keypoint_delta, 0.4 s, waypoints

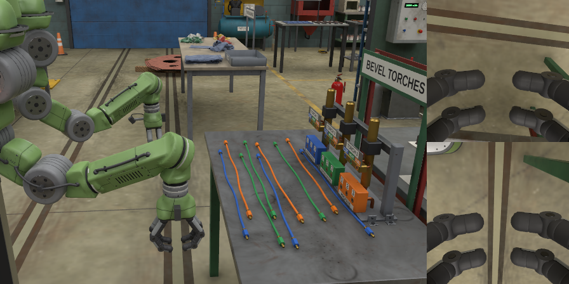R -82 622 897, 1 100 -3, 99 0 16, 22, tips 18 -19 130, 18 19 130, -18 19 130, -18 -19 130. L -219 621 1560, 5 100 1, -20 0 98, 22, tips 18 19 131, 18 -19 131, -18 -19 131, -18 19 131. Base. Camera 738, 0 36 93, 100 -1 0

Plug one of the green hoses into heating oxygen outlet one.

R503501502494500499503500500t500500500i500501500m500501500r500499500 L503501502498501503500501494t500500500i500499500m500499500r500501500 B548527495
